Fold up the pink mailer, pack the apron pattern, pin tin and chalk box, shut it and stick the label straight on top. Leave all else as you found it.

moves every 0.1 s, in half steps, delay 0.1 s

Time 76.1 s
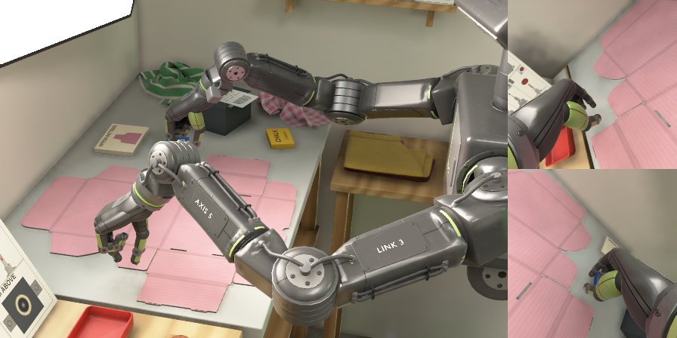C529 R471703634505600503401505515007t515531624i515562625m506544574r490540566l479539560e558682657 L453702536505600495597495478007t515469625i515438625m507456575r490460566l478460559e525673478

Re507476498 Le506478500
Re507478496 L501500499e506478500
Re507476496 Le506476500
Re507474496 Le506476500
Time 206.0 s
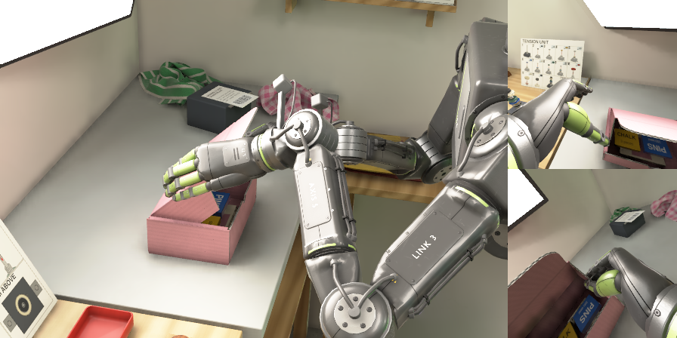C529 R500687602409534477476500597001t517538625i521554626m504554625r487558621l473550609e603703632 L484659542468581549594524523096t515512623i521397625m504394625r488393621l472397603e535666459

L485416602448540517500
L494450625449542518500
L498482632454538516500
L504508615470524510500e471468594
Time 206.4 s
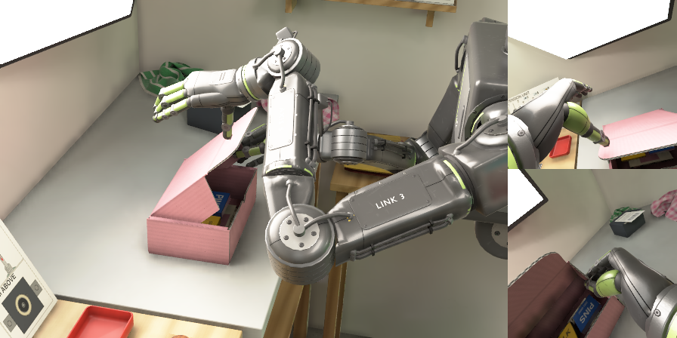C529 R500687602409534477476500597001t517538624i521554626m504554625r487558621l473550609e603703632 L482648566469591525592536483096t515512623i521394624m504394625r488393621l472396602e520652482

Rt497514495i499488495l501500500 L510522587
Rm500498498 L514528555
L516530532
L510520515
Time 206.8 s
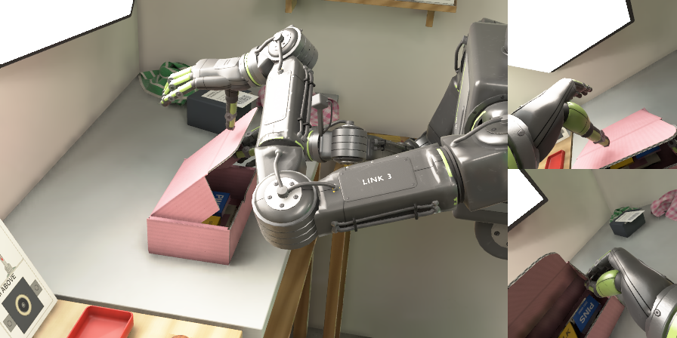C529 R500687602409534477476500597000t516538624i521554626m504553624r487558621l474551609e603703632 L484653579468592522590537478096t515512623i521394624m504394625r488393621l472396602e518651492

L506506506
hold
Rm500500501l499501500
Rt498510497i499491497
R503502500t499503499i500497499m500499500l499500500 L504502496
R504498501t500499500i500501500m500501499r500501500l501500500 L508504494
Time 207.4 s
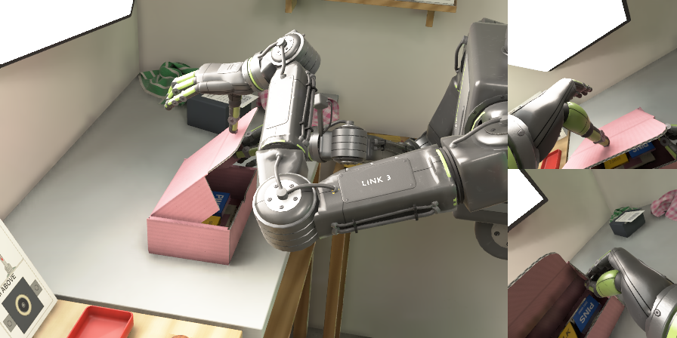C529 R500687602409534477476500597000t516538624i521554626m504553625r487558621l473551609e603703632 L485654581468592523590537478096t515512623i521394624m504394625r488393621l472396602e519653494

R507498501t500497500i500503500m500503499r500504500l501503500 L508504494
R514496503501498496500t500496500i500505500m500506500r500506500l500505500 L508504497499500501500
R525494500504492490500t499492499i500512499m500509501r500507501l499510500e508490524 L507504498
R537490496505484483500t499492499i500508499m500508501r500503501l500508500e511484538 L507504498t499502499
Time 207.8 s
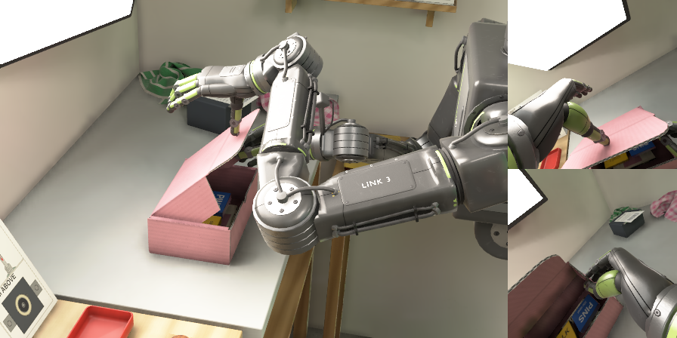C529 R502687602410536476475500597010t516533625i521558626m504557624r487563621l473555609e604702635 L486656580467592522590538478096t516511623i521394624m504394625r488393621l472396602e519654493

R540488505507476479500t499495500m500505501l500507500e511476555 L507504498
R536486518511470474500t499500500l499506500 L507504498
R523482539515468470500t500502500i500499500l499505500 L508510497500498497500
R505478555516468469500 L513516496499494496500t499503499
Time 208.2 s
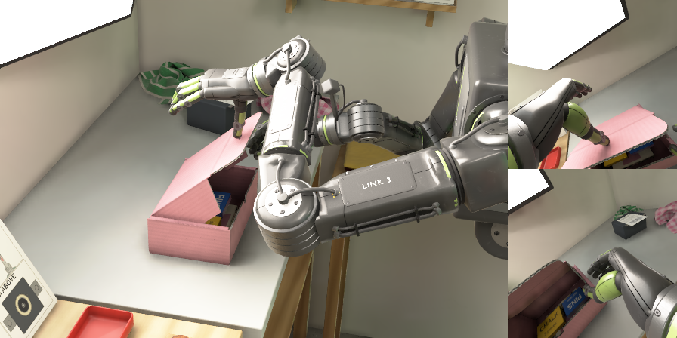C529 R510685604423553463457500590022t515528624i521565625m504564625r487565622l473565609e606695649 L487657580467592522590537478096t515511623i521394624m504394625r488393621l472396602e520655493

R462478557511478477500 L517524494498496493500
R420480548504486487500e443456531 L520530494498500493500
R394488523505478486500e421458516 L520538491498500490500t501502499
R385494501509464479500e404452505 L520542491497500489500
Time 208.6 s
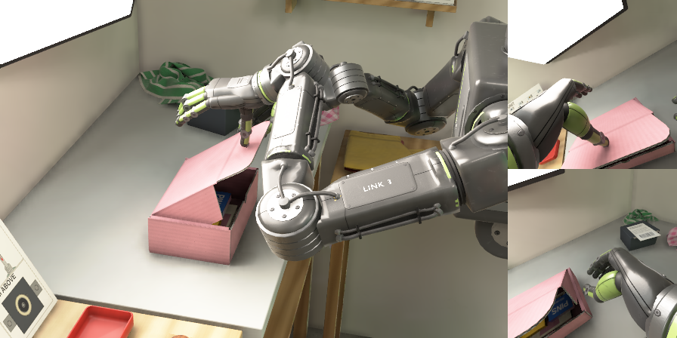C529 R500682616439566456443501582020t515529624i521564625m504564625r487565622l473567609e595684658 L491663579472594520592532479096t514512623i521394624m504394625r488393621l472396602e521658493

R385498481508458474500e391450487 L520544494497500486500
R388502467508456474500 L518544495497500486500
R394510451511456474500 L515546495497500486500t501500500
R405516437511456474500 L513548496497500483500t501499500
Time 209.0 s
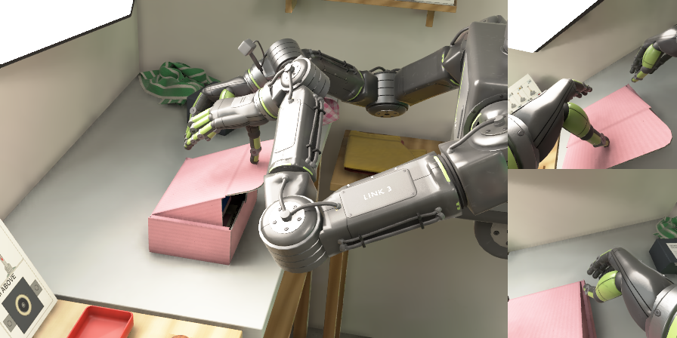C529 R476683611468578446421509560020t515529624i521564625m504564625r487565622l473567609e571673653 L494673578482597518595522479096t515512622i521394624m504394625r488393621l472396602e523663492

R426526418511456474500 L510548496497500483500t501498501
R449538406509458476500 L507544496497500483500t501499500e506512497
R470546416508468483500 L508540497497500483500t501499500e504508499
R487548435504482490500 L506534497497500486500t501499500
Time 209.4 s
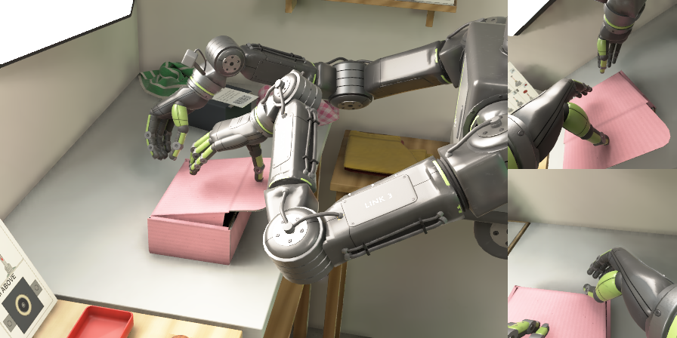C529 R462690594501585447408522534020t515529624i521564625m504564625r487565622l473567609e553664637 L496683577495599515597508478096t516509623i521394624m504394625r488393621l472396602e524666492

R498546459504492496500 L504526499498500490500t500499500
R504540479 L503520500498500493500
R504522490 L503510500499500496500
hold
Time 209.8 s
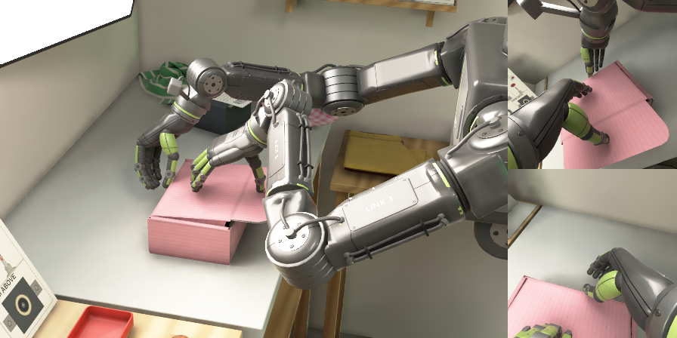C529 R462699587507586449407524529019t516530624i521564625m504564625r487565622l473567609e552666632 L497689577503599513598500478096t516509623i521394624m504394625r488393621l472396602e525668492

hold
Lt499499500
Rt499498501
hold
hold
hold
Rt499498500
Rt499497500
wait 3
Rt498497500
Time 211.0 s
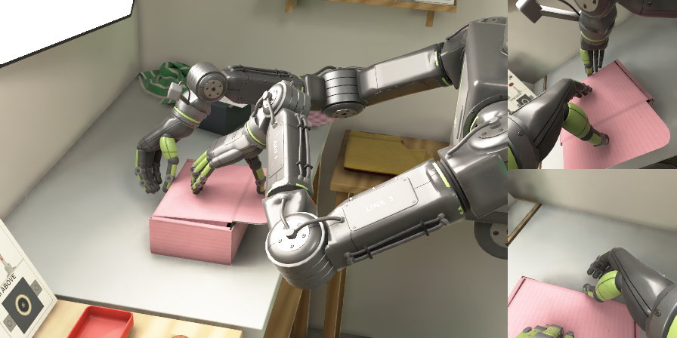C529 R462699587507586449407524529019t515529624i521564625m504564625r487565622l473567609e552666632 L497689577503599513598500478096t516509623i521394624m504394625r488393621l472396602e525668492

hold
hold
Rt499498501
hold
hold
Rt499499500
hold
hold
hold
Rt500499500
hold
hold
Rt499500500
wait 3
Rt500499500
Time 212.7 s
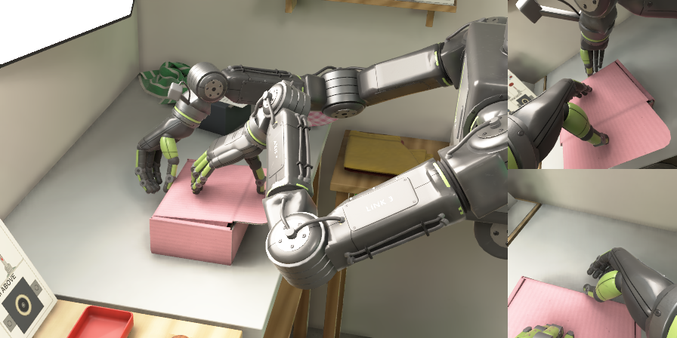C529 R462700587507586449407524529020t515529624i521564625m504564625r487565622l473567609e552666632 L497689577503599513598500478096t515509623i521394624m504394625r488393621l472396602e525668492

Rt500499500
Rt500503500i500499500m500498500r500498500l500498500
Rt500505500i500496500m500495500r500495500l500495500 L511510497502500507500
Rt500505500r500495500 L527526492503500517500
Rt500505500i500496500m500495500r500495500l500495500 L534532491505500527500
Rt500505500i500496500m500495500r500495500l500496500 L532530492508500532500
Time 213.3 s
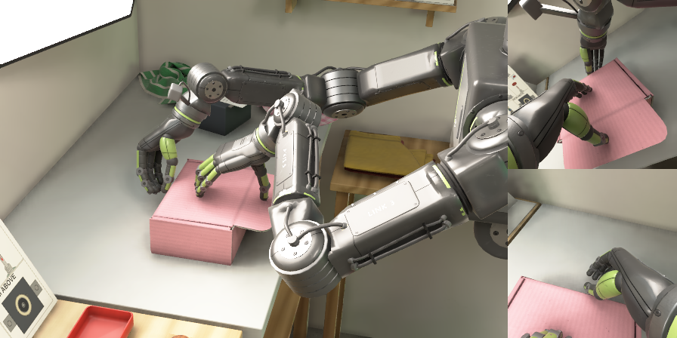C529 R462700587506586449407524529010t515534624i521560625m504559625r487559622l473562609e552666632 L500692576491598516597512479096t515508623i521394624m504390624r488393621l472396602e528671489

R504498499t500505500i500496500m500495500r500495500l500496500 L530532492506500531500m500504501
R507498498t500505500i500496500m500495500r500495500l500495500 L528530494503500525500m500507502
R508498497t500505500i500495500m500495500r500495500l500495500 L524524495505500521500m500508502
R508496497t500504500i500495500l500495500 L521522495505500518500m499508502
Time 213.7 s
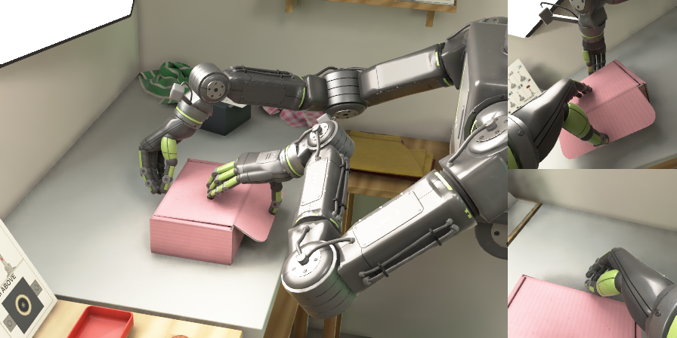C529 R463700586506586449407524529000t515540625i521555625m504552625r487553622l473556609e553667633 L505696575471594521592533480096t516508623i521394624m504390625r488393621l472396602e532677485

R510496498m500499500 L518520495503500517500m499508502e511512488
R510496498t500506498i500498499m500499499 L518518495502500516500m499509501
R511496497t501511496i499495498m500497499 L511508497502500516500t500501500m500510501r500501501
R510496496t501515494i499493497m500496498 L504500499503500517500m500511501
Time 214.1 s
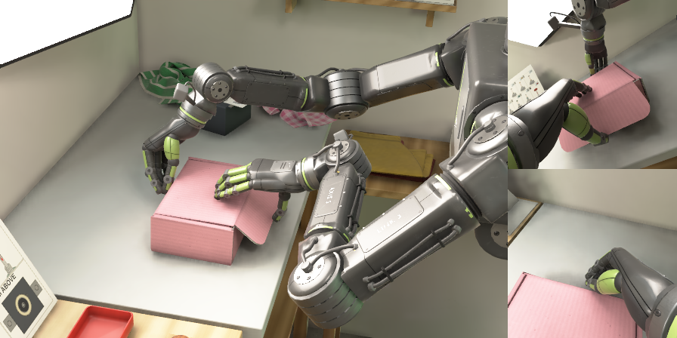C529 R465699586506586449407524529000t515543624i521553625m504551625r487551622l473553609e554668634 L507697575460589523587545481096t515508623i521394624m504393625r488393621l472396602e534679483

R508496497t501504499i500498499m500499500 L493482502503500517500m500508501
R507498498t501503499 L483470503503500514500m500501501
R508500497 L475464506503500511500m500495500
R510500496t500504498i499495498m501498498 L469462506m500494499
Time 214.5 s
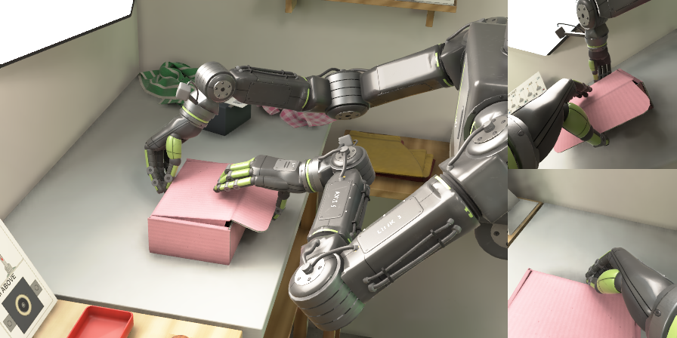C529 R465699586506586449407524529000t515547623i522556626m504551626r487551622l473553609e554668634 L505693575451584525582554481096t515511622i521394624m504398626r488393622l472396602e533678483

Rt501507497i499491497m501496498 L462460508501500501500e479472505
Rt501508496 L456460508500500497500
R507500496 L456468508499498496500m500499500
Rt500507496m500496498 L461478506498498493500
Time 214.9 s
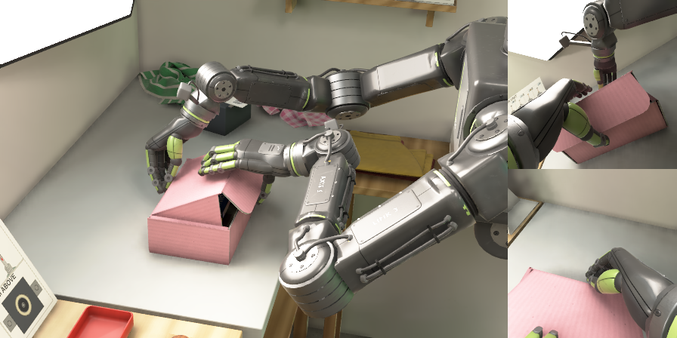C529 R466699586506586449407524529000t516549622i522556626m504551625r487551622l473553609e555668635 L497686577453585525583552481096t516510622i521394624m504394625r488393622l472396602e529673485

Rt500506497i499491497 L466486506500500494500
Rt500504497i499493497 L475490506500500494500
Rt499496500i500497499m500499499 L484494502
Rm500499500 L493496502
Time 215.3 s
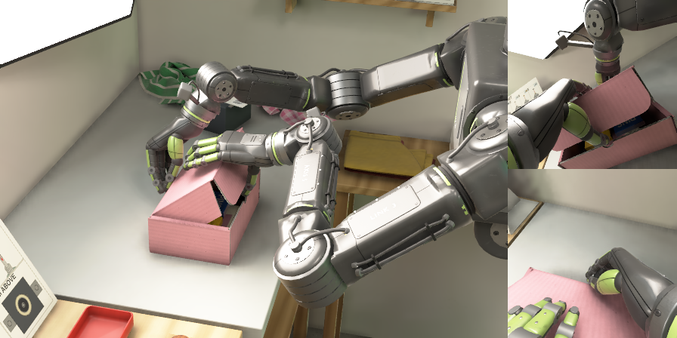C529 R466699586506586449407524529000t515547622i522556626m504550625r487551622l473553609e555668635 L491684578457587524586548481096t516510622i521394624m504393625r488393622l472396602e528671486

hold
Rt500504498i500495498m500498499
Rt500508497i499492497m500496498
hold
Rt500502499i499496499m501498499
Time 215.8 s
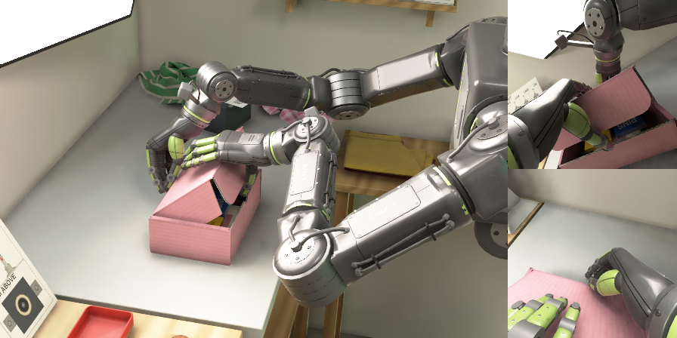C529 R466699586506586449407524529000t515548621i522555626m504549625r487551622l473553609e555669635 L491684578456587524585548481096t515510622i521394624m504393625r488393622l472396602e528671486

Rt499497501i500499500m501500500
Rt499496501
Rt499497501
Rt499503498i499495498m500498499
Rt500507496i499493497m500497498
Rt500506497i499493498
Rt499497501i500499500m500499500
Rt499496501
hold
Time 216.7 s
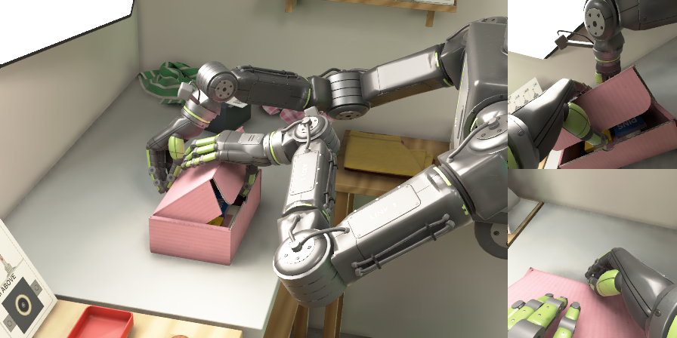C529 R466699586506586449407524529000t516547621i523556626m504550625r487551622l473553609e555668635 L491684578456587524585548481096t515510622i521394624m504393625r488393622l472396602e528671486

hold
Lt501498501
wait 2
Rt499500500i499496499m500499499
Rt499506498i499494498m500497498
Ri499493498
Rt499498501i500498499m501500500
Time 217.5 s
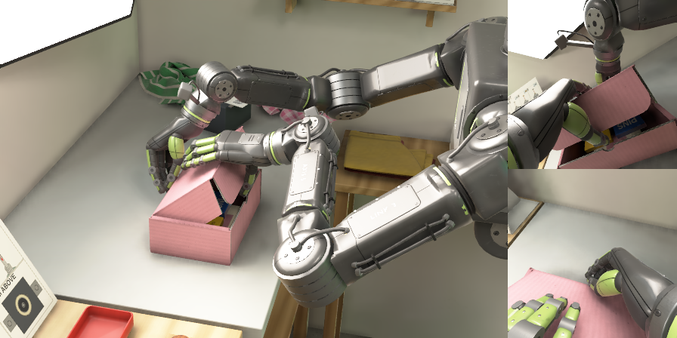C529 R466699585506586449407524529000t515548621i523555626m504549625r487551622l473553609e555669635 L491684578456587524585548481096t515510623i521394624m504393625r488393622l472396602e528671486

Rt499496501i499499500m501500500
Ri499499500
Rm500499500
Ri500498499
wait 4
Lt501496501i500501500m500502500r500501500l500501500
L500500500500502494500t500493502i500512501m500512500r500512500l500509505
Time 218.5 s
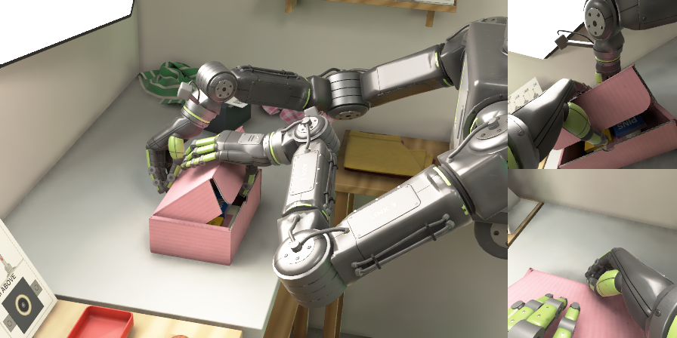C529 R466699586506586449407524529000t516547621i522556626m505550625r487551622l473553609e555668635 L491684578456587524585548481096t515510623i521394624m504393625r488393622l472396602e528671486

L499504501497506489500t500494502i500512501m500512500l500508504
L499506501497504486500t500493501i500504500m500499500r500504499l500503502
L499506501497500483500t500490502i500494500m500495501e492488506
Rt498498501i499498499 L500506500495500482500t500486502i500497501m500497501
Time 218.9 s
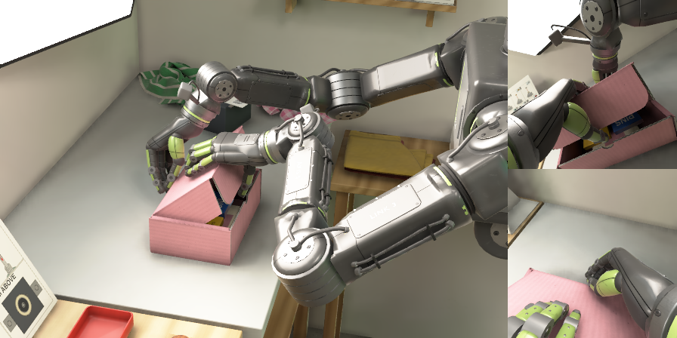C529 R466699586506586449407524529000t516547621i522556626m505550625r487551622l473553609e555668635 L491686578466591523589539478089t515504624i521402626m504399626r488402621l472403606e527669486

R501502499 L500504500495500482500t500483501i500503501m500502500
L503506500495500482500t500486501r500503501
R499502499 L503512500495500479500i499508502m500506500r500506501
L506514500495500479500t500492500l500501500
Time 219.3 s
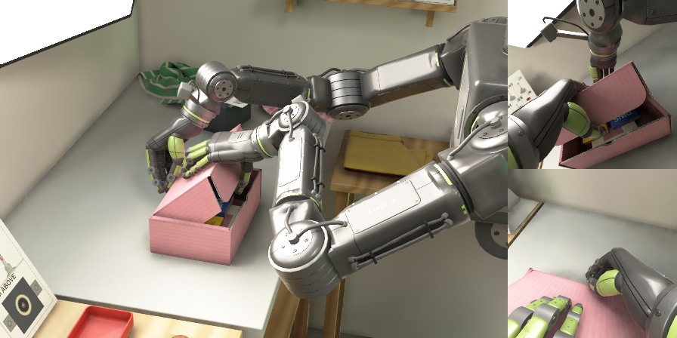C529 R466699586506586449407524529000t515546621i522556626m505550625r487551622l473553609e554668634 L491686578476595520593528476081t515494625i521398625m504397625r488399621l472402606e526668487

R499502499 L507518498495500479500t500492500i499510502m500508501
hold
Ri500497500 L507520498
R500498500
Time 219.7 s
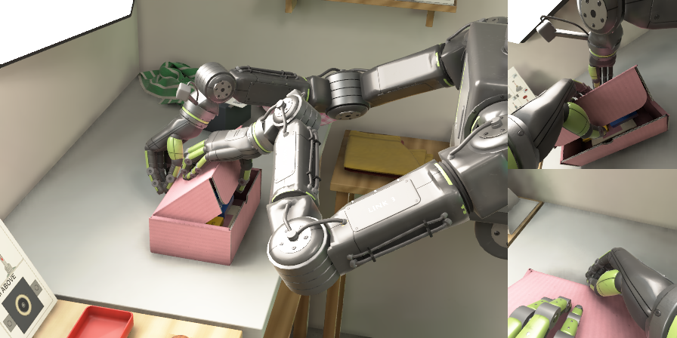C529 R466699586507586449407524529000t515546621i522556626m505549625r487551622l473553609e554668634 L492686578480596520594525476082t515495625i521398625m504397625r488399620l473406607e525667488

hold
Rt499499501 L510520498497500486500t501493500i500508502m500506501r500506501
L517522497495500479500t500498500i500503500m500502500r500502501l500499500
L525526494494500472500t499500500i500501500m500501500r500501500
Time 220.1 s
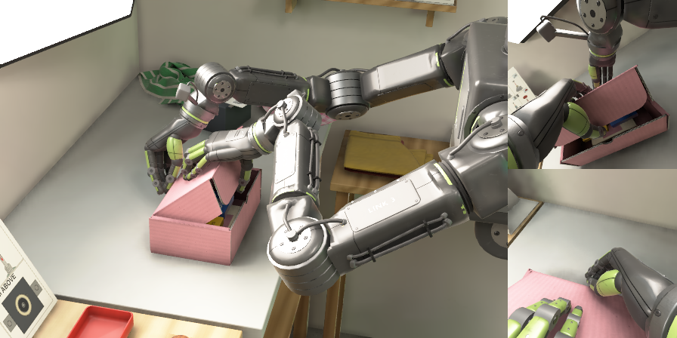C529 R465699586506586449407524529000t515545622i522555626m505549625r487551622l473553609e554668634 L493687578483597519595522476085t515497625i521398625m504396624r488398620l473406607e525667488

Rt499499500 L525522494492500468500t500499500i500501500m500501500r500501500
L523510494492500468500
Rm499500500 L520508497494500475500l500501500
Ri499498499 L517512497495500482500i500502500
